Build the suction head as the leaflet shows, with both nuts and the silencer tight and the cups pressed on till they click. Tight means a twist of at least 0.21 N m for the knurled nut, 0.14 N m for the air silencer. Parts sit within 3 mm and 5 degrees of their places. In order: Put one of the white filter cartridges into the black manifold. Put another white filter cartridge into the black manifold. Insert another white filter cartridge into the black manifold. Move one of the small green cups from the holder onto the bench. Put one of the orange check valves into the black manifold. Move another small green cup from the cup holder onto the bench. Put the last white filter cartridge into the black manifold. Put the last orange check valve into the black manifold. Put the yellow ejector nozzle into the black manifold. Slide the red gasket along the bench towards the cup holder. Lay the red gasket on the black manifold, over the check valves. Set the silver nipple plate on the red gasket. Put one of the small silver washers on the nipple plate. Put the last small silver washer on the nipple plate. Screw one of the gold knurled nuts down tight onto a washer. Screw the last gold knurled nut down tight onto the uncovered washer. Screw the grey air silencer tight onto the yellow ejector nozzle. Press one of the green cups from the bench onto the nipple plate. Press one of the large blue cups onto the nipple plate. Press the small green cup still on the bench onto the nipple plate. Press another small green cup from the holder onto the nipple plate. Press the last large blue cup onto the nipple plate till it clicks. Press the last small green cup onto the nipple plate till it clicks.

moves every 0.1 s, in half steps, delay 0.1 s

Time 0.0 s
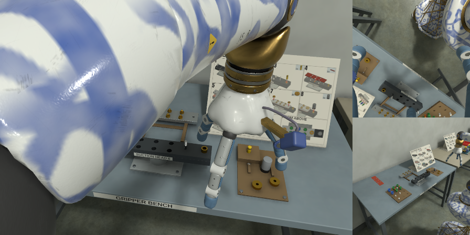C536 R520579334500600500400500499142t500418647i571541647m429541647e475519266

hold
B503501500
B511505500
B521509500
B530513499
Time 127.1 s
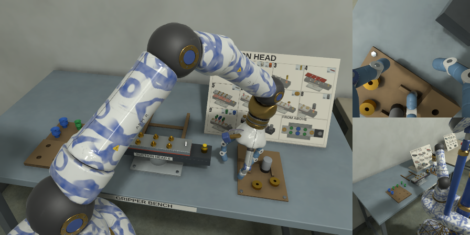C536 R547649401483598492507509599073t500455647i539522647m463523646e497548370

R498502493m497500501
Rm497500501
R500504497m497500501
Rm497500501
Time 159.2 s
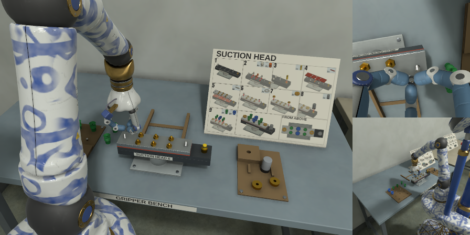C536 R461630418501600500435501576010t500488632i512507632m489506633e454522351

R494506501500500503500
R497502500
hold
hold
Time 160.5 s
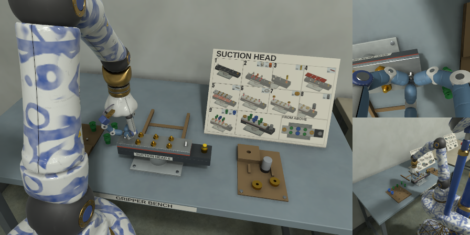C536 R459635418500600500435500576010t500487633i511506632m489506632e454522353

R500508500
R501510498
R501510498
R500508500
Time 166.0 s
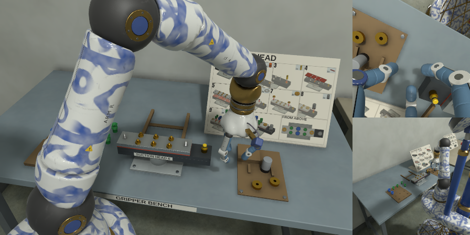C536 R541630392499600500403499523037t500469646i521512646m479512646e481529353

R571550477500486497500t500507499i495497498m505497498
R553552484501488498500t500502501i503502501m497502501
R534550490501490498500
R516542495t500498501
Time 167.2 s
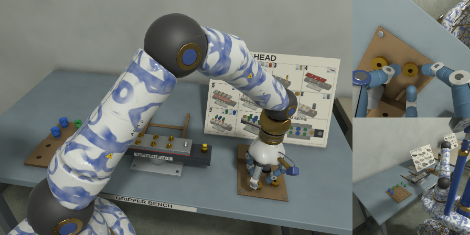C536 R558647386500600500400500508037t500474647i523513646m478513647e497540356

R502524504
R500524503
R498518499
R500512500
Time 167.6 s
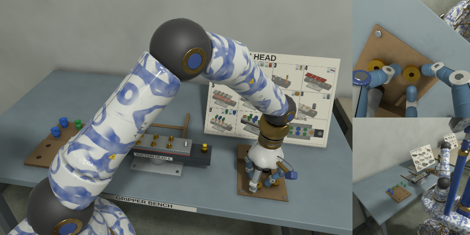C536 R559651387500600500400500508037t500474647i523513646m478513647e500542357

hold
hold
hold
Rt500503500i498499500m502498500
Rt500505500i496498500m504497500
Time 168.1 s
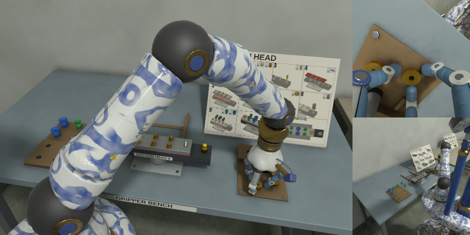C536 R559654387500600501400500508037t500474647i523513646m478513647e500543357

Rt500505500m504497500
Rt500505500i496498500m505497500
Rt500505500i496498500m505497500
Rt500505500i496497500m505497500
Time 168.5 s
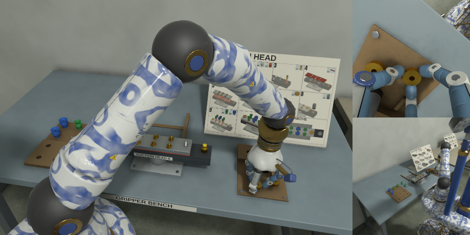C536 R559654387500600501400500508026t500479647i519511647m482510647e500543357

R500492500t500503499i497498499m504498499
R497482500t500507496i491494495m510495495
R493464502500496500500t500512494i485491491m515491491
R485450507500492500500t500513494i483490491m517490490
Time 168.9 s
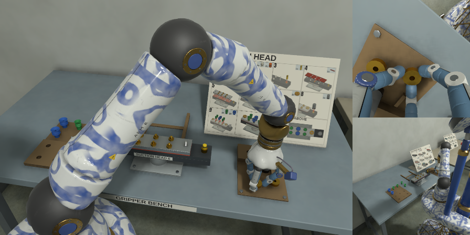C536 R558651387500600501400500508023t500481647i518510647m484509647e500542357

R465440514500490500500i484491491
R446436523500488500500m516492491
R433438528500484500500
R425446532499482502500
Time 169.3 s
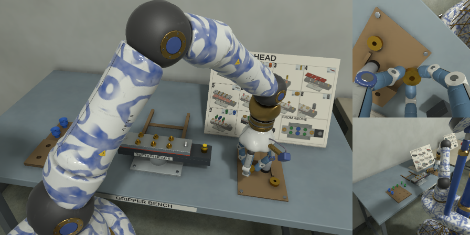C536 R550638391501600501400501500022t500481646i517510646m484508646e491535354

R418454534499482502500
R417460536499482502500
R414466536500480503500
R413472538500482503500
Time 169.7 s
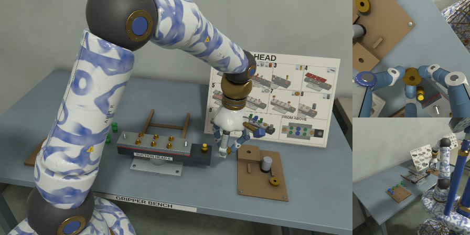C536 R532628398501600500401501486022t500481646i517510646m484508646e479528352

R411478537500484500500
R414484536500486500500
R425496532499488502500
R441506526499490502500
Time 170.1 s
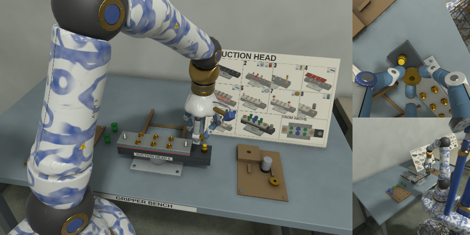C536 R513624406501600501403501474022t500481646i517510646m484508646e469524350

R463512517
R480514507502498501500
R490512503
R497508500i485490492m516494492
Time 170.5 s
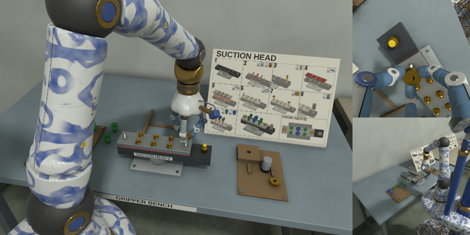C536 R506627410500600501404501471022t500481646i517510646m484508646e467524351

hold
R500500500
hold
hold
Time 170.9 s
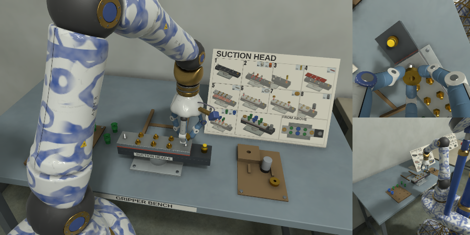C536 R506628410500600501404500471022t500481646i518509646m485509646e467524351

hold
R502502501
R505506504
R503508502
R502508501
R500508500
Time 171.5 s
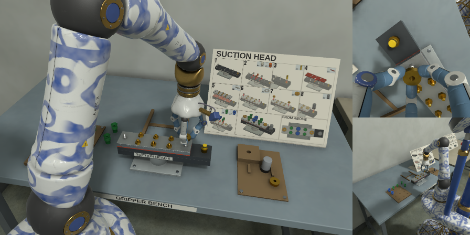C536 R507629410500600501404500471022t500481646i518509646m485509646e468524352

R500508500i484491491m515492491
R500508500
R500508500
R500508500
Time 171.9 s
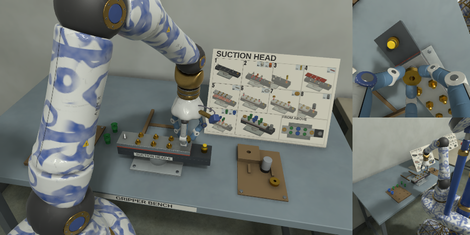C536 R507631410500600501404500471022t500481646i518510646m485509646e469525353

R500508500
hold
hold
hold
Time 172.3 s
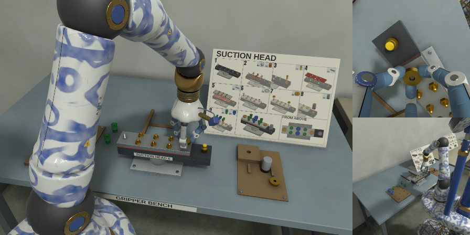C536 R507633410500600501404500471022t500481646i518510646m484509646e469525353

R500498500500542500500t500514493i482490490m517491491
R500498500500586500500i481490490
R500498500500606500500
R500498500500606500500m517490490
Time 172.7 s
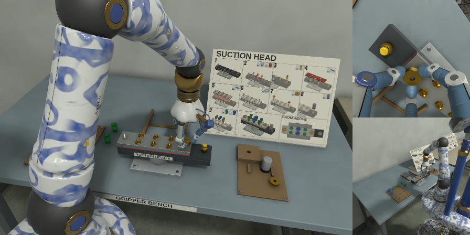C536 R507633410500600501400500501022t500481646i518510646m485509646e469525354

R500500500500606500500
R499498502500606500500
R499498502499606502500
R499500502500606500500
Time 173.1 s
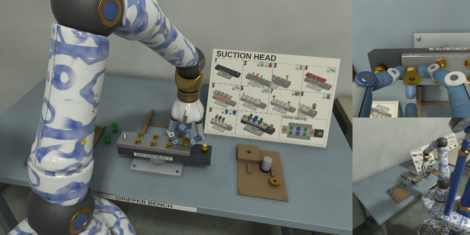C536 R507633410500600501431500572022t500481646i518510646m484508646e467525355

R499498502500606500500
R499498502500606500500
R499498502500606500500
R499498502500606500500t500515493m518492491
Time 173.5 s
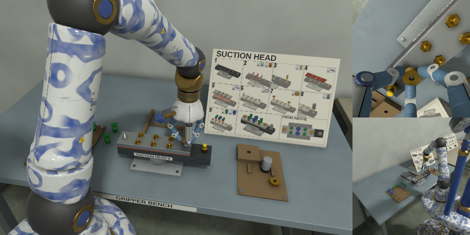C536 R507633410500600500502500600022t500481646i517509646m484508646e465525357

R499498502500606500500
R500498503500606500500
R500498503501606498500
R502498501501606498500
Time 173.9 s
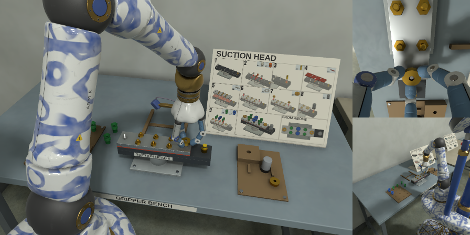C536 R506633410500600500572500569022t500481646i517509646m484508646e463525358

R502498501500606500500
R502500501500606500500
R502500501500606500500
R502498501500608500500
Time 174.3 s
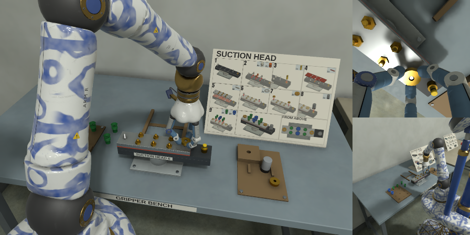C536 R506633410500600500600500498022t500481646i517509646m484508646e460525360

R502498501500608500500
R502498501501606498500
R503498500500606500500
R503498500500606500500
